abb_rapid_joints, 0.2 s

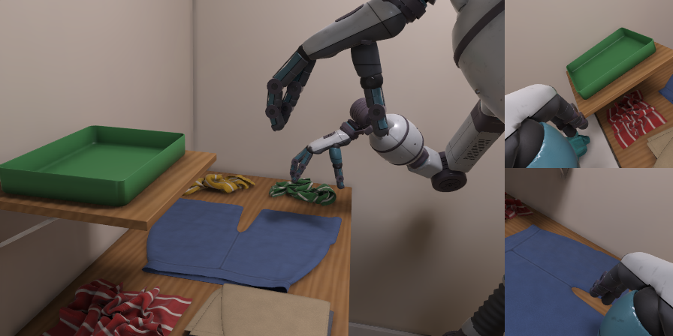R joints 22 35 -13 135 28 -85 32, 546 -191 185, 6 14 -99, 99 10 7, 119, tips 21 -14 152, 30 130 154, 6 130 155. L joints 33 74 22 125 79 -99 28, 500 477 529, 0 0 -100, -100 1 0, 119, tips 21 14 152, 30 -130 154, 6 -130 154. Torso joints 525. Base. Camera 475 1102 669, 20 -92 -33, -97 -23 4
T_ROB_R: MoveAbsJ [22.1,35.0,-12.6,135.2,28.0,-85.5,32.0], vmax, fine, tool0;
T_ROB_R: g_MoveTo 119.0;
T_ROB_R: Set_thumb [21.3,-13.6,151.9];
T_ROB_R: Set_index [29.9,129.6,153.6];
T_ROB_R: Set_middle [5.7,130.3,154.5];
T_ROB_L: MoveAbsJ [33.3,74.5,22.0,124.9,79.0,-99.2,28.2], vmax, fine, tool0;
T_ROB_L: g_MoveTo 119.0;
T_ROB_L: Set_thumb [21.4,13.5,151.9];
T_ROB_L: Set_index [29.9,-129.6,153.6];
T_ROB_L: Set_middle [5.8,-130.1,154.5];
Set_torso [525.4];
Set_base [0.0,0.0,0.0];

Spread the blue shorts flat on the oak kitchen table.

T_ROB_R: MoveAbsJ [18.5,34.6,-9.9,135.7,25.9,-85.9,30.4], vmax, fine, tool0;
T_ROB_R: Set_index [30.0,129.5,153.6];
T_ROB_R: Set_middle [5.7,130.2,154.5];
T_ROB_L: MoveAbsJ [33.4,74.6,21.9,124.9,79.1,-99.2,28.2], vmax, fine, tool0;
Set_base [0.0,0.1,0.0];
